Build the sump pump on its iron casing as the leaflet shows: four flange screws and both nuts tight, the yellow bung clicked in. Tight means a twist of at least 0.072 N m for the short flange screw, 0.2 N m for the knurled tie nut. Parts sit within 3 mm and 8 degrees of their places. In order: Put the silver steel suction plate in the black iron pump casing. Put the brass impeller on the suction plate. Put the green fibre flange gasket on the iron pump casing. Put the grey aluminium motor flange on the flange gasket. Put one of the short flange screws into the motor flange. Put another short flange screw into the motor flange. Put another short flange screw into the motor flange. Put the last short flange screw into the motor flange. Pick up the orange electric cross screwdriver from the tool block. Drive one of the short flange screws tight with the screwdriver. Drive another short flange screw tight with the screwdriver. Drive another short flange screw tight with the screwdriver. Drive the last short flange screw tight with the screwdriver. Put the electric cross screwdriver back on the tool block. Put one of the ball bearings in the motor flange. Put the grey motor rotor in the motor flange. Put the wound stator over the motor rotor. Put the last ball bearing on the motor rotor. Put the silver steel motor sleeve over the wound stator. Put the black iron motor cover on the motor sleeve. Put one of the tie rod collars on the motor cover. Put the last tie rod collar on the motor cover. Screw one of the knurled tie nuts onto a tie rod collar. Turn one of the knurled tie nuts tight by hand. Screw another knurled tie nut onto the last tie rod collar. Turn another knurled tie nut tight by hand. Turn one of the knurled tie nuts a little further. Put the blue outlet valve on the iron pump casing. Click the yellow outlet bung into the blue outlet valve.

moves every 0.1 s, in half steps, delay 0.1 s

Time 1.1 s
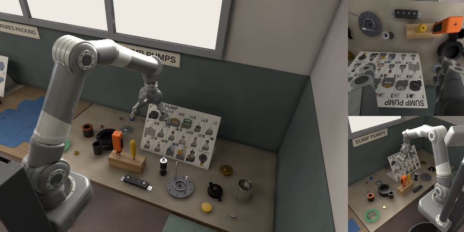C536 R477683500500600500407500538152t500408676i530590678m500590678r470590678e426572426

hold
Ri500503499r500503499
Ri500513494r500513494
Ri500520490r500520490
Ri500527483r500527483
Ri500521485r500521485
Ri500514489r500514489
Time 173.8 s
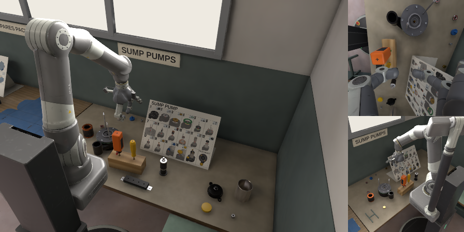C536 R443686506501600503529497596030t500470658i530625657m500524660r470625657e408561430

R494512519t500505499i500499501m500495498r500498502
R486524538500494500500t500503500i500501499m500502501r500501499
R480540561500482500500i500504497
R474554580500472500500t500500501i500503497
R472562592500464500500i500501499
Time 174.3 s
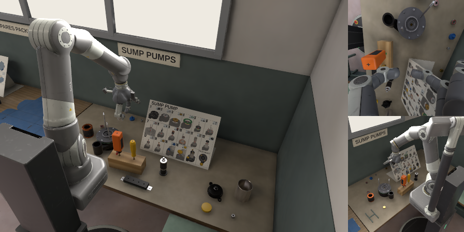C536 R439692517501600502520498598026t500474657i530624658m500523660r470623659e405565446

R471566596500458500500
R471568596500454500500
R471568596502452500500
R471566596502452500500
R471566596502450500500
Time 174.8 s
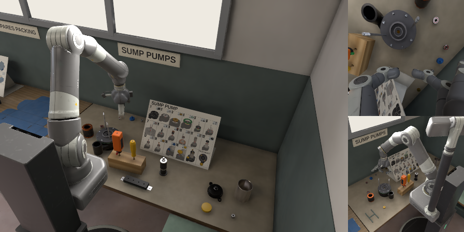C536 R431711543500600501478499598027t500473658i530625657m500523660r470623659e405581473

R473568597502448500500
R473568597502450500500
R473566597502450500500
R473564597502452500500
R474562593502456500500
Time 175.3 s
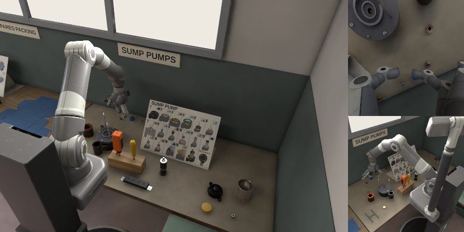C536 R422730570500600499436500576027t500473658i530625657m500523660r470623659e408605494

R475560585502462500500
R481552568502472498500
R488542551502480498500
R492532529
R500526512504498501500
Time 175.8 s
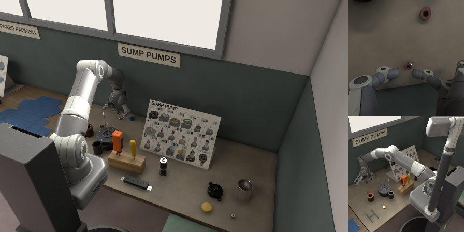C536 R417745588500600499417501555027t500473658i530625657m500524660r470623659e408628504

R501512504
hold
hold
hold
hold
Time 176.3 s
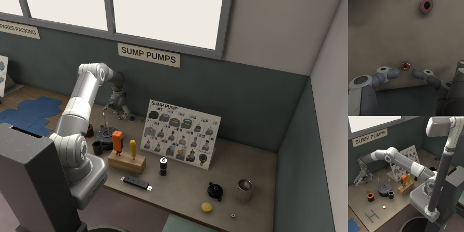C536 R417747589500600500417500555027t500473658i530625657m500523660r470623659e408628504

hold
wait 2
R500510500
R500522498498498500500
R500524498e491518504
R500518500500500500500e493512503
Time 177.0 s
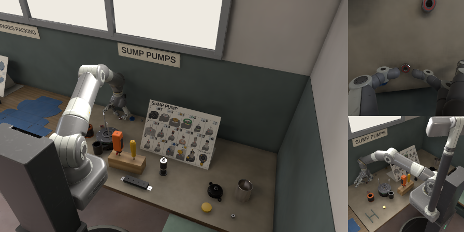C536 R417751589500600499416501555027t500473658i530625657m500523660r470623659e408631505

R498510500
hold
hold
hold
Rt500506500m500495500r500502498
hold
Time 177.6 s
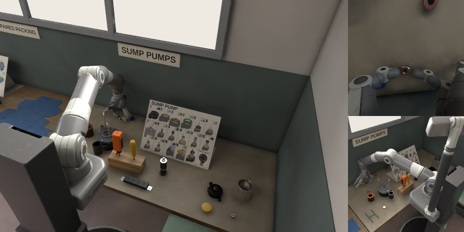C536 R416752589500600500416500555025t500474658i530625657m500523660r470623659e408632505

Rm500495500
Rt500504500m500495500
Rt500498500m500499500
Rt500501498i500498502m500496498r500502498
Rt500504496i500494505m500492495r500498502
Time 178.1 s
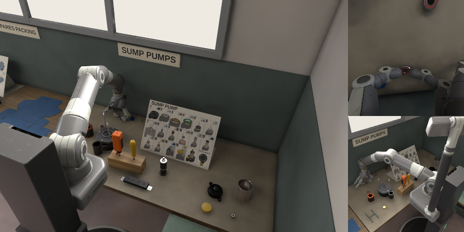C536 R416752589500600500416500555017t500478658i530624657m500518660r470622660e408632505

Rt500506496i500493506m500489494r500494505
Ri500492506m500490495r500492506
Rt500507497i500492506m500489495r500491506
Ri500492506r500493505
Ri500492505r500492505
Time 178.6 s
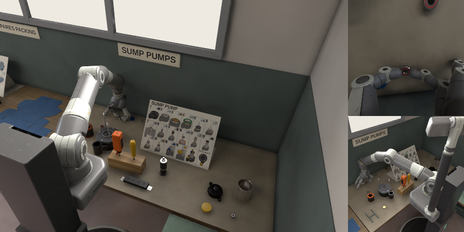C536 R416752589500600500416500555016t500478658i530613667m500517660r470612667e408632505

Ri500492505m500489495r500492505
R503494496500504500500t500508496i500492505r500492505
R502482492500510500500i500492505r500492504
R500466478498524500500i500493504r500494503
R497452453498542500500r500495502
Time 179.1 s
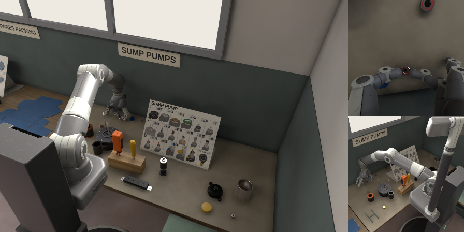C536 R416748587500600500422500563016t500478658i530602673m500517660r470601673e407626504

R502448429500556498500i500497501r500495502
R505448415500564500500i500497501r500495502
R509452412498566500500
R508458416498566500500i500496501r500498501
R508462420498566500500e468438455
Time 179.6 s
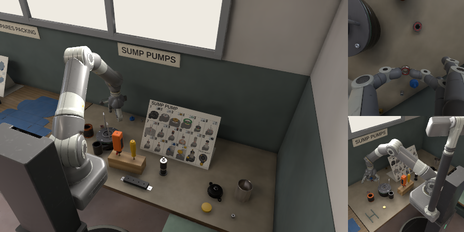C536 R418735565500600501472499596016t500478658i530597675m500517660r470596676e401601491

R507464422498566500500e468446457
R501466425498566502500e470450455
R497470424498568502500
R488476424498566500500
R479480422498566500500
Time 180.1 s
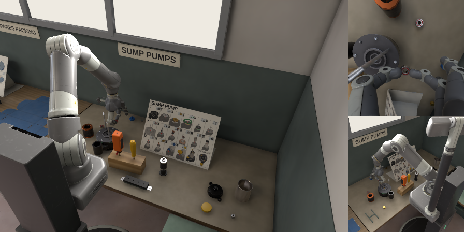C536 R418726543500600501536499593016t500478658i530594676m500517660r470595676e392587478

R472486427498562500500
R470492437498554500500
R475496452498542500500
R480500467498530500500
R489510484498518500500
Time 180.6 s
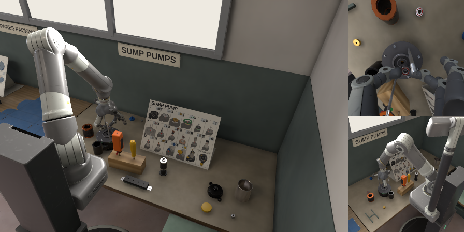C536 R411724527500600501575499567016t500478658i530594676m500517660r470595676e384580468

R495524493498508502500
R498532498
R500532500
R500524500
hold
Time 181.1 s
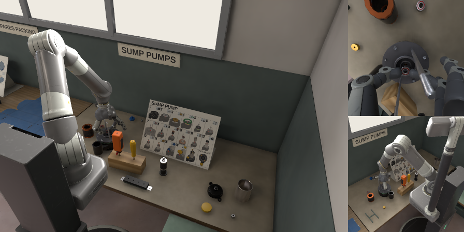C536 R410731527500600499577501564016t500478658i530594676m500517660r470595676e384584472

hold
hold
R500500500
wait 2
R500502500
R500504502
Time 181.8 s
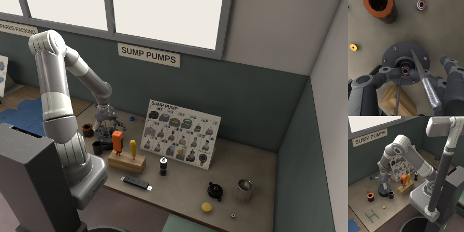C536 R410731527499600500577501564016t500478658i530594676m500517660r470595676e384584473

R500508502500500498500
R500508502
R500508500
R500506500
R500506500
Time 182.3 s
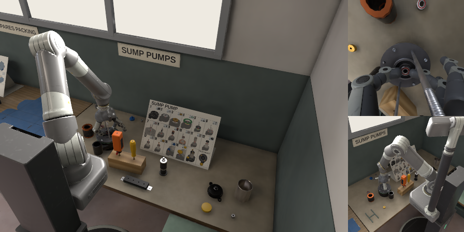C536 R410733527500600500577500564016t500478658i530594676m500518660r470595676e383585474

R500500500
hold
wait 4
Rt500509495i500502500m500486492r500501500
R500502500t500514492i500503499m500478486r500503499
Rt500517490i500502500m500474483r500501499
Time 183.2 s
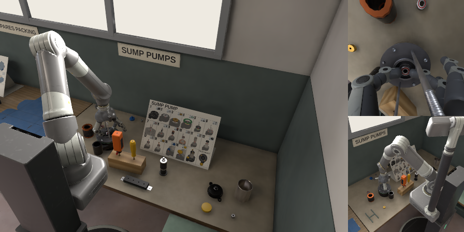C536 R410733527500600500577500564016t500478658i530596675m500518660r470596676e383585474

Rt500518490i500499500m500472483r500499500
R500504500
R500506500i500498501m500472482
R500510500r500499501
R500516500
R500520498
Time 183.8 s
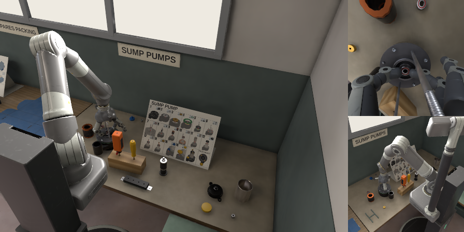C536 R410734527500600500577500564016t500478658i530595676m500517660r470595676e384586474

R500520498
R500524498500500500500
R500528498
hold
hold
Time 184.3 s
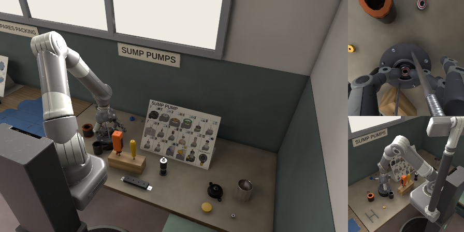C536 R410734527499600500577500564017t500478657i530595676m500518659r470595676e384586475

R500518498
R500510498
R500502498
R500496498
hold
hold
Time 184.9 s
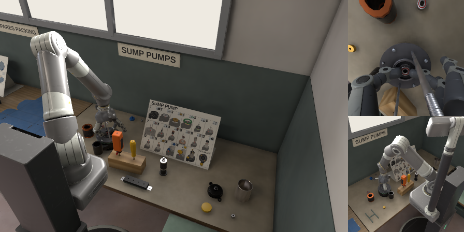C536 R410734527500600500577500564016t500478659i530595676m500517660r470595676e384586474

Rt500514492m500478487
Rt500505497m500492496
Rt500499500m500501500
Rt500498500m500502500
Rt500496500m500504500
Rt500494500i500505497m500507500r500505497
Rt500487500i500517491m500514500r500517491
Rt500487501i500517491r500519488
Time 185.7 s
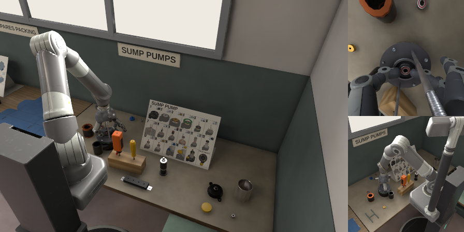C536 R410734527500600500577500564025t500474658i530598675m500523660r470598675e384585474

Rt500488501i500516490m500510500r500516490
Rt500492501i500512491m500505500r500514489
R500498500t500494501i500510492r500510492
R500480500t500496500i500508493r500507494
R500454500t500500499
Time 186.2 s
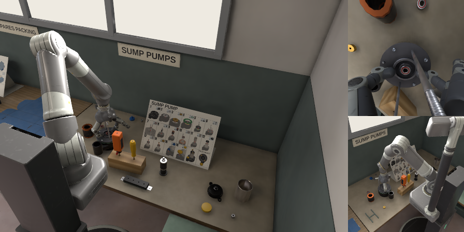C536 R410733527500600500577500564050t500461659i530621661m500534660r470622659e384584473

R503420496t500503499m500499500
R507396493500502500500t500504500r500501499
R519386485500504500500t500503500i500501499
R533388478498506500500
R556404464498510500500
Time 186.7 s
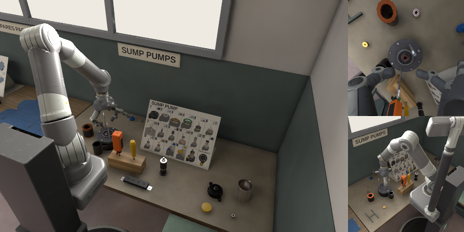C536 R413708525500600501578499562047t500463658i530624657m500533660r470624657e388570453

R579426452498514500500
R595454443498516500500e538476454
R606478439498516500500
R608498438498512500500
R610508438498510500500
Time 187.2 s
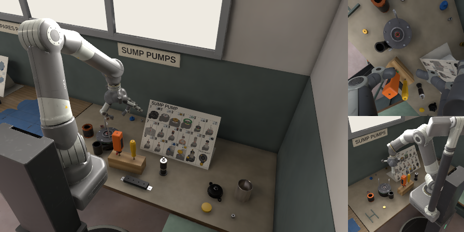C536 R437693510500600501586500552046t500464658i530625657m500533660r470624657e400564441

R608514438498508500500
R606520437
R603526435
R601530432
R597536432
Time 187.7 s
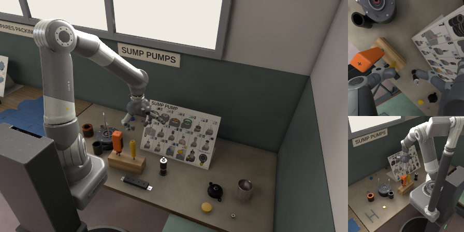C536 R467699493499600500588501548046t500464658i530625657m500533660r470624657e410565447

R593544433e546524546
R586552436
R577558440
R557560450
R537558467
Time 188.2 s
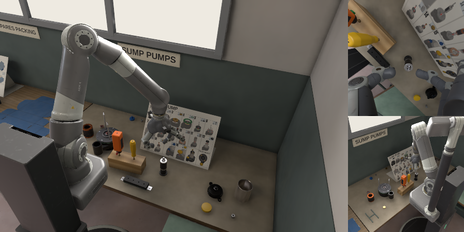C536 R490713475499600500588501548046t500464658i530625657m500533660r470624657e426573459

R520546483
R507532495
R500516500
hold
hold
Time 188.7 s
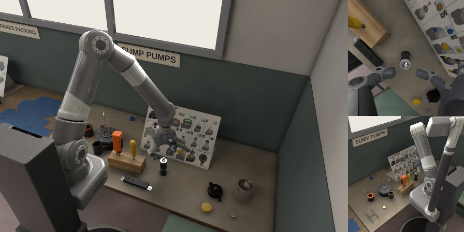C536 R494722472500600500588500548046t500464658i530625657m500533660r470624657e432577462

hold
hold
R500518500
R500538498500502498500
R502548498
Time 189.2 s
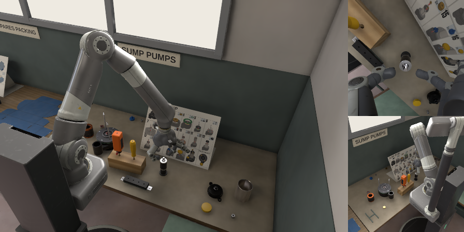C536 R494726472500600500588500547046t500464658i530625657m500533660r470624657e434579464

R500548500
R500540500500500500500
R500528500
R500512500
hold
